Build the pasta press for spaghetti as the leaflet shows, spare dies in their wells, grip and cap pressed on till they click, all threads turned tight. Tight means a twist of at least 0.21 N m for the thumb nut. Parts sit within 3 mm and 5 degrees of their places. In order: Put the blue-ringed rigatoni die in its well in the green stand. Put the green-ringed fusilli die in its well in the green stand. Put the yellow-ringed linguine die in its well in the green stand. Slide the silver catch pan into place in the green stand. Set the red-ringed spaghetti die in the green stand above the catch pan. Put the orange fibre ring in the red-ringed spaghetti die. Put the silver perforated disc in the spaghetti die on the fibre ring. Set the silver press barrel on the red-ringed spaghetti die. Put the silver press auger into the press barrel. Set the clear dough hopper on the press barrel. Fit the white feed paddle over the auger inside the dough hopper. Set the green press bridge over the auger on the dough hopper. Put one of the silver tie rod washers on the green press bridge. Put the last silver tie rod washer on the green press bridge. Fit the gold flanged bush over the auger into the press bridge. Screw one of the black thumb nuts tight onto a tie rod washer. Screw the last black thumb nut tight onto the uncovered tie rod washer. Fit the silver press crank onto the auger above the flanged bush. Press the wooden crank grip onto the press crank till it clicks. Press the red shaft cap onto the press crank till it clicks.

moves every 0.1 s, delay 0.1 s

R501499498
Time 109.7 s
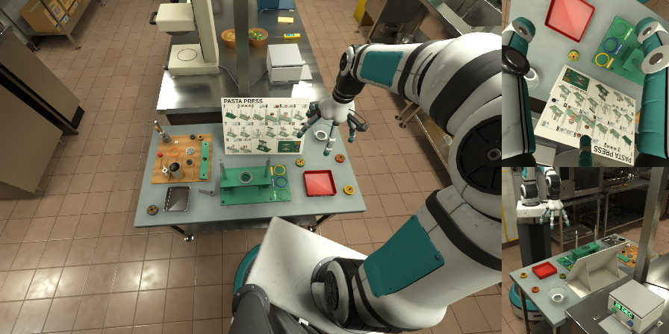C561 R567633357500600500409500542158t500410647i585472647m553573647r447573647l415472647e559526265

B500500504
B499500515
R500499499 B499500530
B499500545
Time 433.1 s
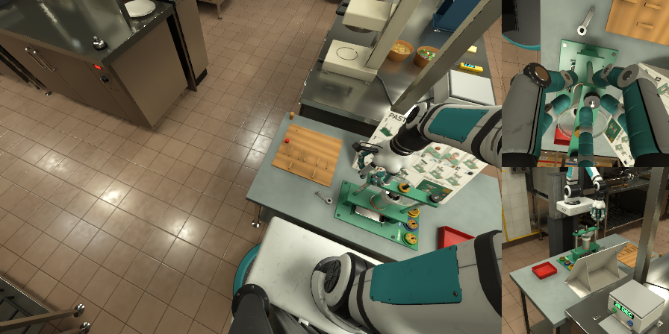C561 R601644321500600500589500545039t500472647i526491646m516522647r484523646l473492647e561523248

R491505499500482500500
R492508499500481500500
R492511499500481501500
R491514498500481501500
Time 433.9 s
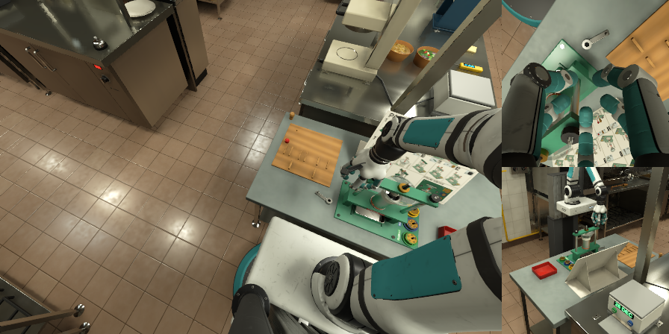C561 R593659321500600500552500585039t500472647i526491646m516522647r484523646l473491647e564524256

R496552498500490500500
R498554499500495500500
R500554499
R500554499
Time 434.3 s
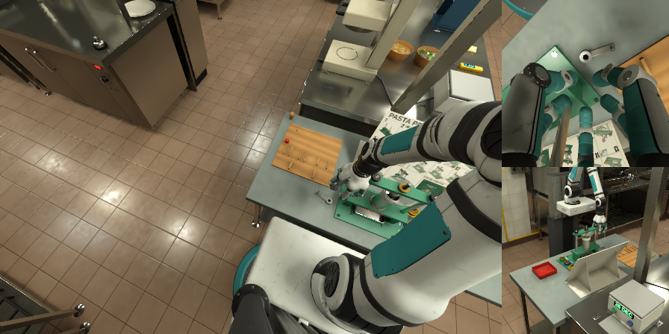C561 R592679321500600499544501590039t500472647i526491646m516522647r484523646l473491647e569529269

R500550499501500500500
R500544499
R501535498
R501526498
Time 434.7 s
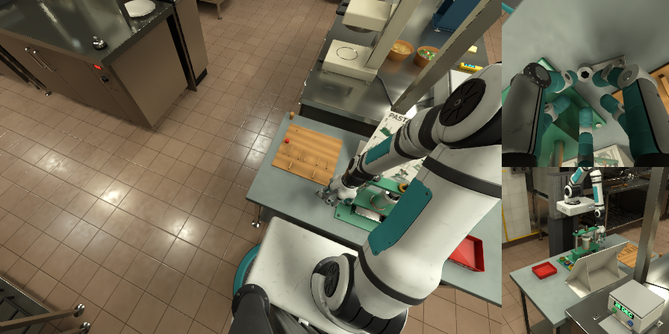C561 R592702321500600499544500590039t500472647i526491646m516522647r484523646l473491647e579543291

R500515499
hold
R500500499
hold
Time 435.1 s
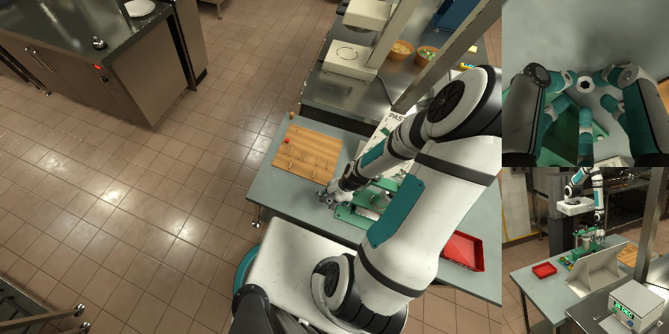C561 R592706321500600500544500590039t500472647i526491646m516522647r484523646l473491647e580546294

hold
R501501499500502500500
R501503499500504500500
R501508499500505500500
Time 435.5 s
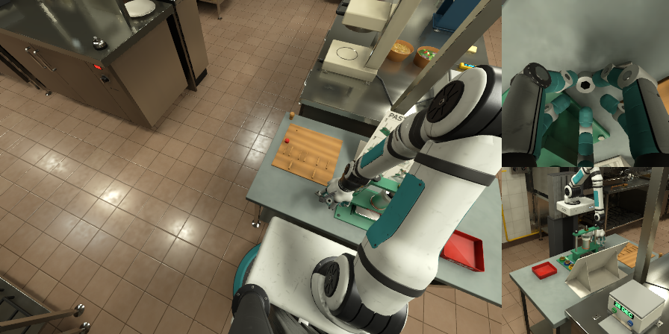C561 R592707321500600500546500589039t500472647i526491646m516522647r484523646l473491647e580546295

R501514499500504500500
R501515499
R501512499501501500500
R500507499
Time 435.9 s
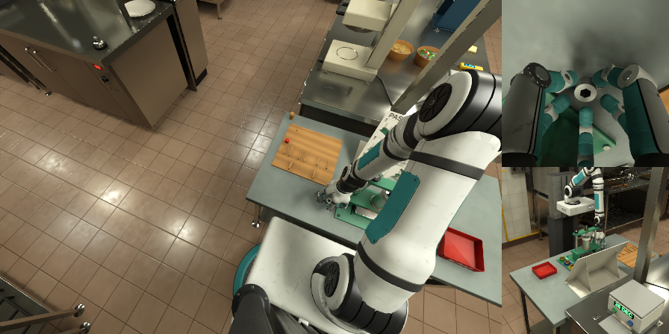C561 R592713321500600500550500587039t500472647i526491646m516522647r484523646l473491647e582551299

R500503499
R500500499500500500500
hold
Rm499499499l501500499
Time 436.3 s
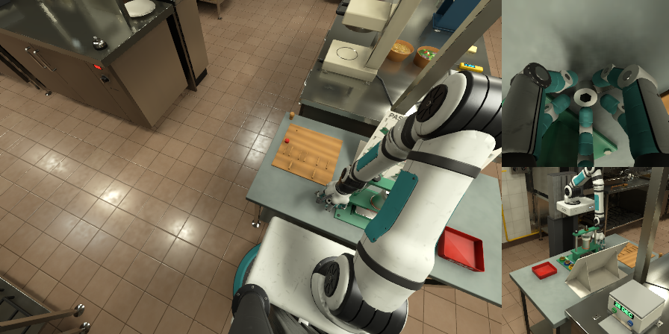C561 R592714321500600500550500587039t500472647i526491646m516522647r484523646l473491647e583552299

Rt500504500i497501500m497496499r501497500l505501499
Rt500505500i496502500m497495500r502496500l505502500
Rt500505500r502496500
Rt500505500i496502500m497496500r503496500l504502500
Rt500505500i496501500m497496500r503496500l505502500
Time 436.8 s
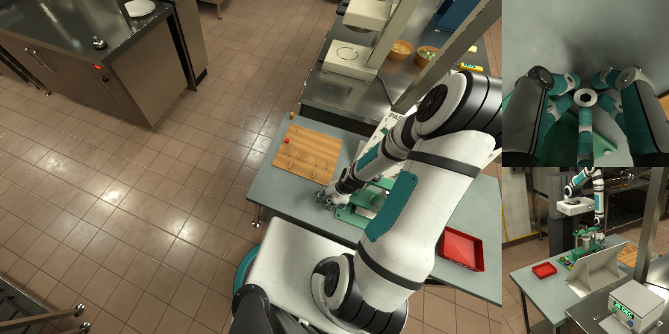C561 R592714321500600500550500587031t500477647i523493646m513518647r486520647l478493647e583552299

Rt500505500i501500500m497496500r503496500l505501500
Rt500505500i501500500m500499500r500499500l501500500
Rt500502499i496502498m497496498r502497498l504501498
Rt500506497i490504496m494492495r506492495l510504495
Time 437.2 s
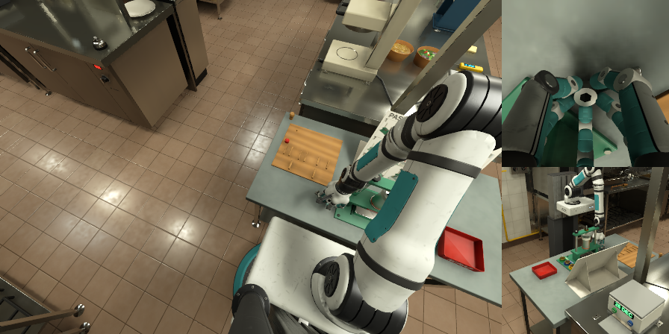C561 R592713321500600500550500587024t500481647i522493647m512516648r488517647l480494648e583552299

Rt500509494i485505493m490487491r509487492l515505492
R501493499t500507496i491505496m492489493r507490494l512504494
R501483499i494506496
R500469499i495506497l510505495
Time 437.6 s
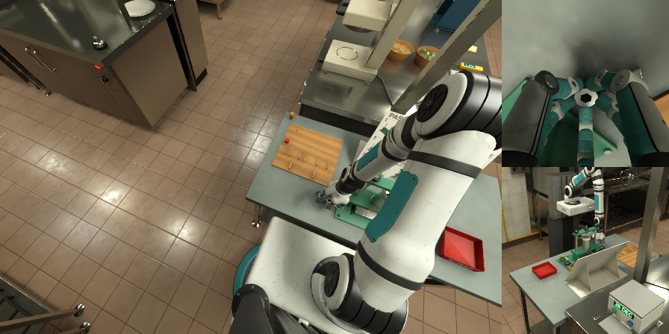C561 R592713321500600500550500587022t500482646i517492646m511516647r489517646l482494647e582551299

R500458499r505490495
R500451499t500507496i494507496m492487492r506488494l511506494
R500448499t500508495i492508495m491486491r507487492l513506492
R501446499t500509495i491509495m490485490r508486492l514507492
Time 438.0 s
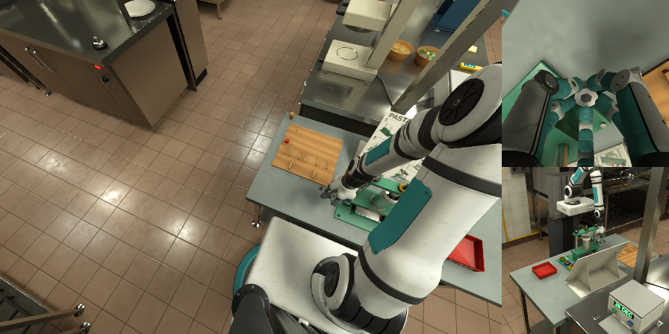C561 R592694321500600500550499587023t500482646i518492646m511516647r489517646l482494647e575535282

R501446499i491509494
R503447499500497501500i491510494r507486492
R505447498499494501500i492510494m491485490
R508448498499490500500
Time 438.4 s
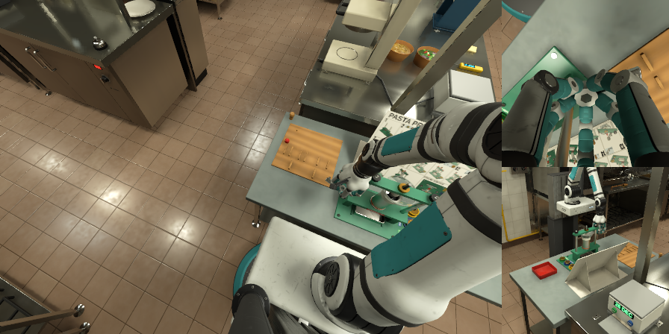C561 R593671321500600501547500588022t500482646i517492646m511517647r489517646l482494646e567526262

R511449497500487500500
R514455497500484500500
R515462496500482500500i492511494m491484490r506485492l513508492
R515470497500482500500
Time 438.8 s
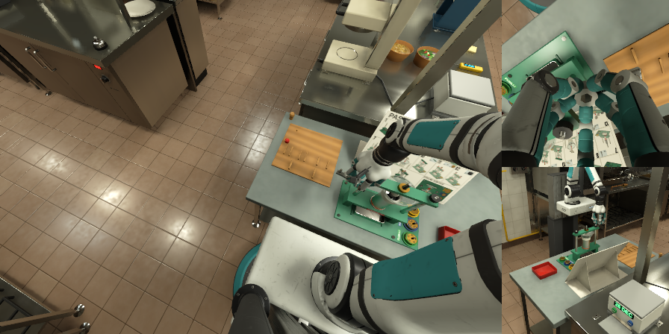C561 R597650320500600500528500596022t500482646i517492646m511517647r489517646l482494646e561523249

R515475497499482500500
R515479497499481500500i493512495
R516482496500482500500
R515484496500482500500
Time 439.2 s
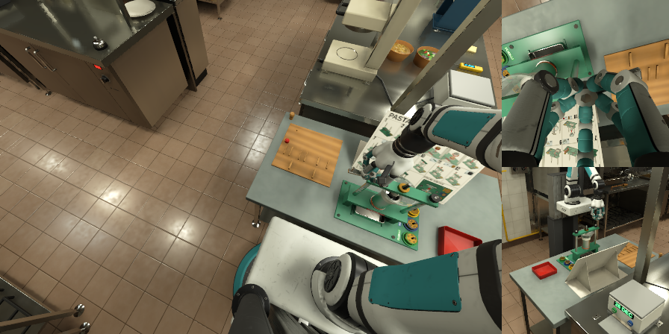C561 R604640319500600500501500600022t500482646i518493646m511517647r488517646l482494646e559523245

R515487496500482500500
R515489497500482500500
R515490497500482500500
R515491496500482500500t499508496i493512494m492483489r506485492l512509492
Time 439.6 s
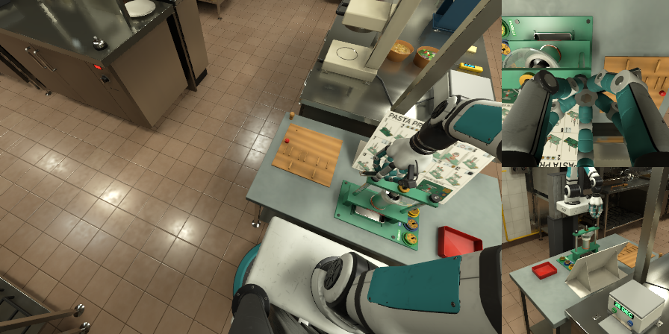C561 R610635317500600500474500597022t500482646i517493646m511517647r488517646l482494646e559523244

R515493496500482500500
R514494496500481499500
R515495496500481499500
R515495496500482500500
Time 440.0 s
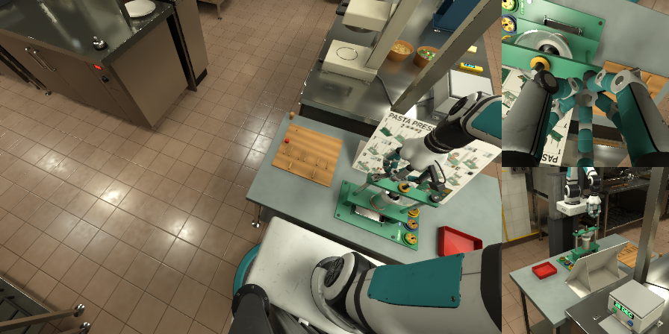C561 R616632316500600500448500586022t500482646i518493646m511517647r488517646l482494646e560523245

R515497496500482500500
R514498496500482500500
R514498496500482500500
R514499496500482500500
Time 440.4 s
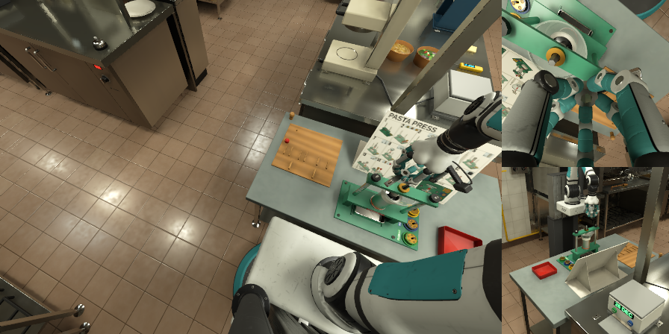C561 R622631314500600500427500569022t500482646i518493646m511517647r488517646l482494646e562523247

R515501496500482499500
R515502496500482499500t499508496i493512495m492482489r505484492l512510492
R514503496500482500500
R514504496500482500500
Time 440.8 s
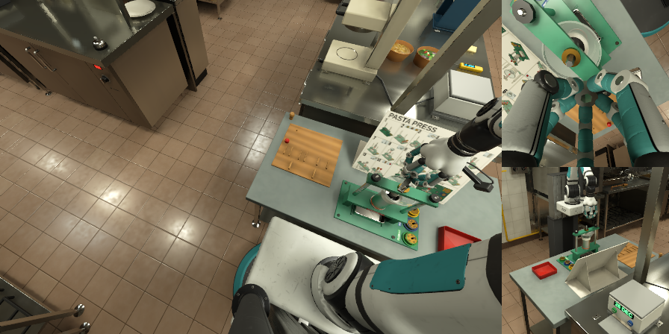C561 R628632313500600500411500546022t500483646i518493646m511517647r488516646l482495646e565524249

R514506497500483500500
R511507497500486500500
R507508498500490500500
R504506498500495499500
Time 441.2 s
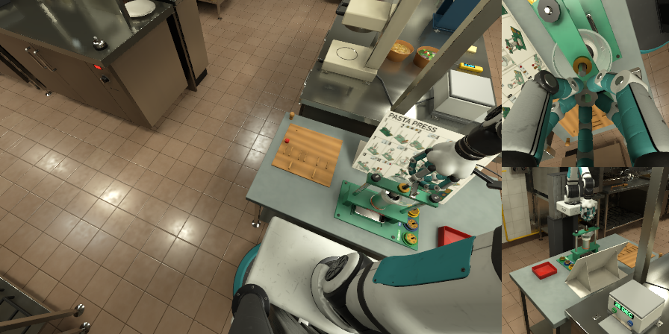C561 R633635312500600500404500526023t500483646i517493646m511517647r488516646l482495646e568524251

R502503498500498500500
hold
Rt499507497m493481489
Rt499507496
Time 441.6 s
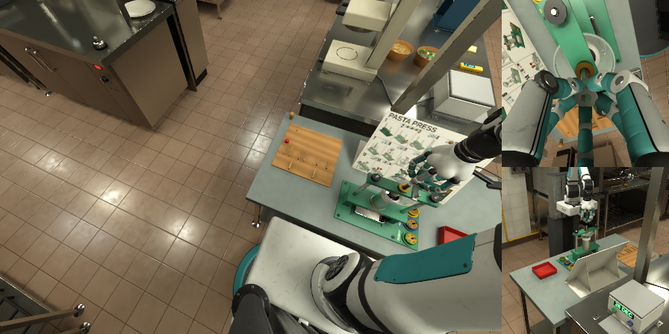C561 R634637312500600500402500521023t500483646i517493646m511517647r488516646l482495646e569524252

hold
hold
R501500500499498500500
R501502500498496501500t499507496
R501507500498496502500t499507496
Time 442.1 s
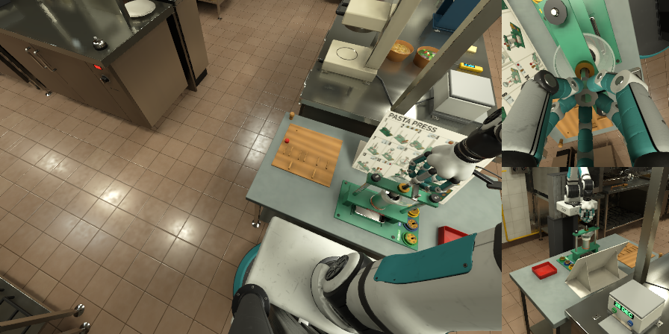C561 R635637312500600500402500521023t500482646i518492646m511517647r488516646l482495646e569524252

R501513500t499507496m493481488
R501514499500499500500t499507497i494512495l512510493
R500510499t499507497
R500507499t499507496r506484491
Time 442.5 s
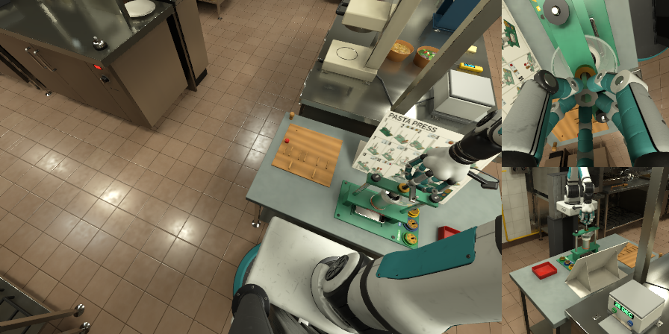C561 R635642312498600498401498517023t500482646i518492646m511517647r488516646l482495646e572525255

R499506499t499507496l512510492
Rt499507496
R500500499t499507497m493480488
Rt499507496
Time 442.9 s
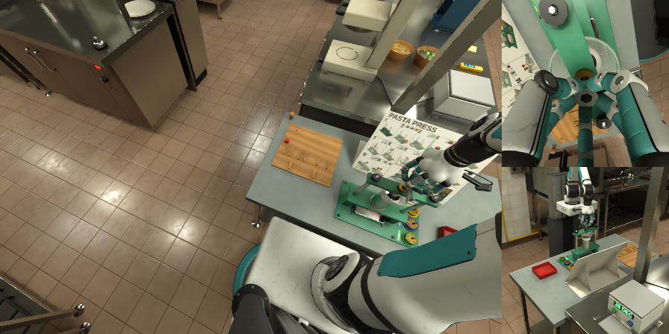C561 R635645312498600498401499517023t500482646i518492646m511517647r488516646l482495646e573526256

Rt498507496
R500499499t498507496
R500504499t498507497
R500511499t498507497
R500513499t498507497
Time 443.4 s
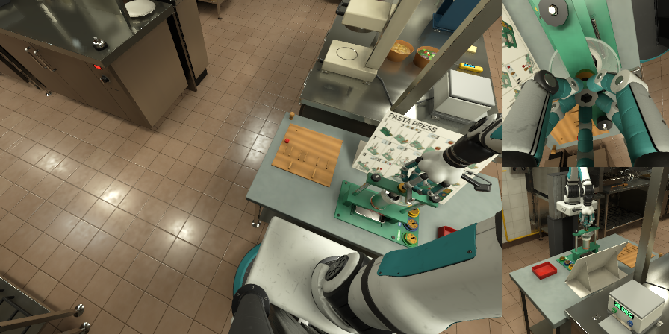C561 R635647312498600498401499517023t500482646i518492646m511517647r488516646l482495646e575526257

R500511499t498507497m492480488
R500506499t498507496r505484491
Rt498507496
Rt498507496
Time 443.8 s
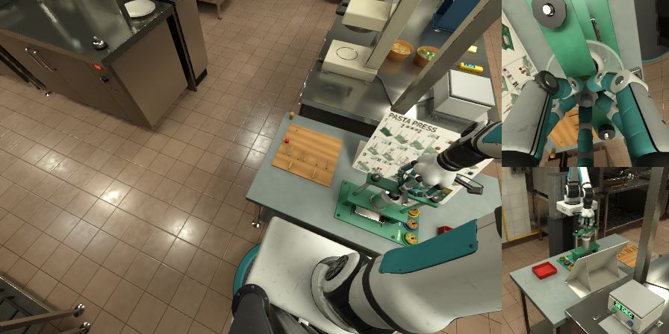C561 R635650312498600498401499517023t500482646i518492646m511517647r488517646l482495646e576527258

Rt498507497
Rt498507497i493510495m491482489r507486492l511508493
R500500499t499503498i497504498m496491495r502492496l505505497
Rt500500499i501500500m501500500r500499500l500501500
Rt500499500r499500500l499500500
Rm500501500r499500500
Rt500499500i501499500m500501500r499500500l499500500
Rt500498500i502499500m501502500r499501500
Rt500494499i505498500m503505499r497504499l494498499
Rt500493500i506499500m504506499r496506499
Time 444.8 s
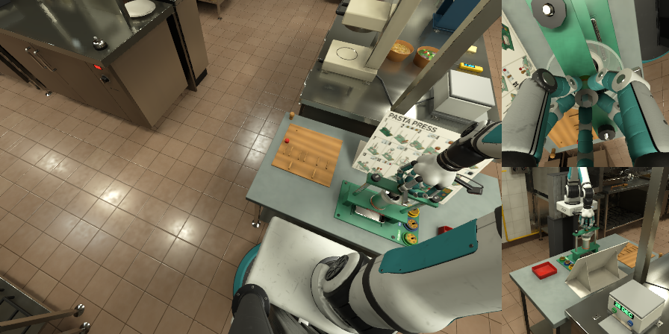C561 R635651312498600498401499517029t500478646i521491646m513519647r486519647l479494647e576527258

Ri505500501m503504500r497504500l495498500
Rt500497501r499501501
R500492499m501500501
R500481499i501500500m500499500
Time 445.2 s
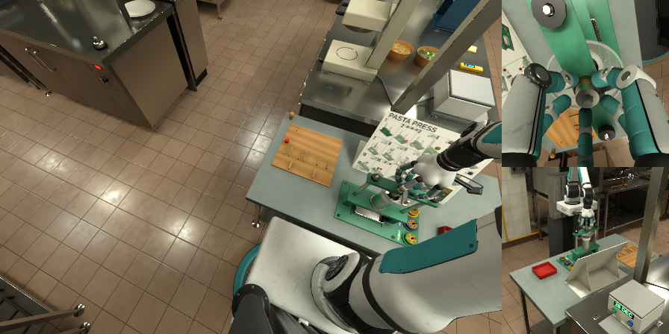C561 R635650312498600498401499517039t500473646i525491647m516523647r483523647l474492646e576527258

R500475498
R500475498
R500482499
hold
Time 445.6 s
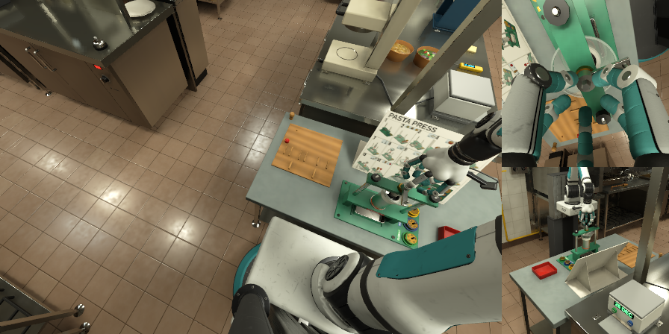C561 R635641312499600498401499517039t500473647i526491646m516522647r484522647l474492646e572525255

hold
hold
R500499499
B500501500
B501507500
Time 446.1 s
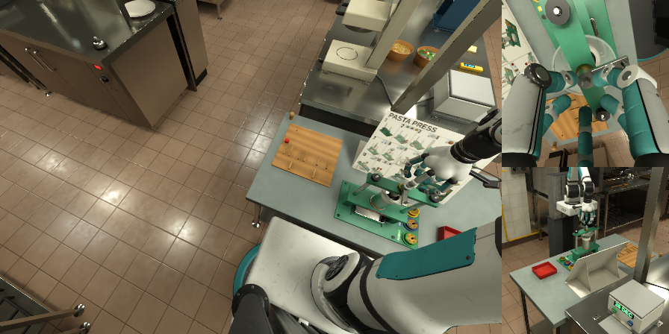C561 R635640312498600498401499517039t500473647i526491646m516522647r484522647l474492646e572525254

B502518500
B503531500
R496499501 B504542500
B505551500
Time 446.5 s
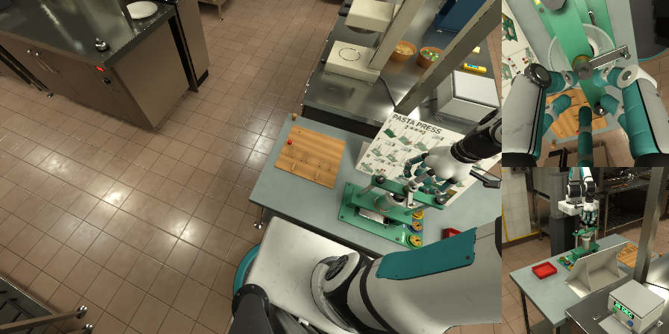C561 R634640313498600498401498517039t500473647i526491646m516522647r484522647l474492646e570525255

B506558500
B506563500
B506565500
B506564500
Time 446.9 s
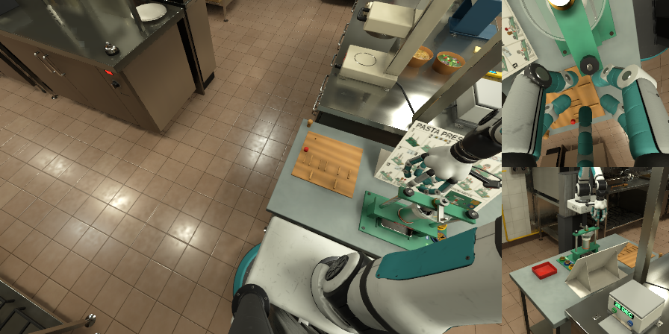C561 R635640312498600498401499517039t500473647i526491646m516522647r484522647l474492646e571525254

B506562501
B506557501
B505549500
B504540500
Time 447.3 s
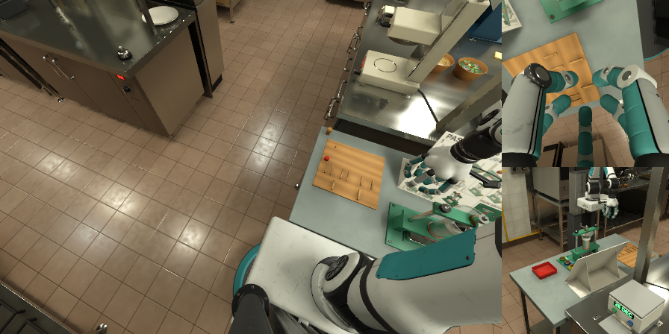C561 R635640312499600498401499517039t500473647i526491646m516522647r484522647l474492646e570525255

B503529500
B502517500
hold
hold
